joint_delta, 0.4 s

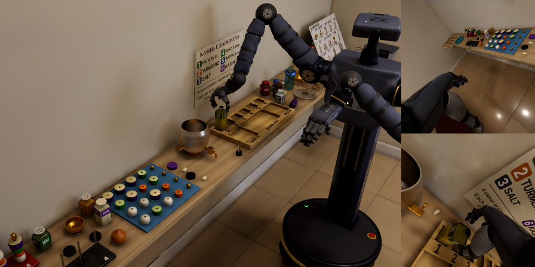R joints -15 139 -40 122 -104 48 -54, 266 -592 155, -20 0 -98, 0 -100 0, 62, tips 15 8 124, 24 85 126, 6 85 126, -10 40 66, -22 39 60. L joints 86 18 -54 99 60 -102 45, 546 15 367, 0 0 -100, -93 37 0, 96, tips 15 12 123, 21 -106 124, 4 -106 125, -13 -107 122, -28 -104 102. Torso joints 675. Base. Camera 1832 481 1192, -67 -51 -53, -61 79 1

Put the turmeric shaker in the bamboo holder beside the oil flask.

R551535503494519476381502t500499500i500500500m500501500r500500500l500500500 L500498499496499501498500 B500500500
